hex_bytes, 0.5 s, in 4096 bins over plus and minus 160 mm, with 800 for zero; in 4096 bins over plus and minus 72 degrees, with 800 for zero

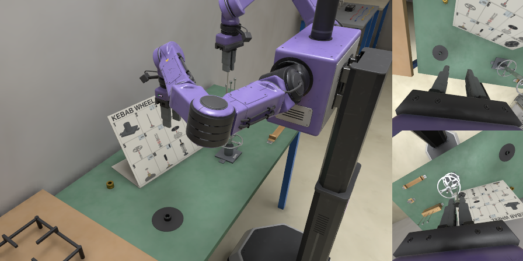R 113 439 1087, -1 100 0, -74 0 -67, 12. L -80 537 886, -1 100 0, 56 1 83, 40. Base. Camera 865, 0 55 84, 100 0 0

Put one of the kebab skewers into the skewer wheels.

80480288D7FE7FA800FF1800800800800800800925800800800
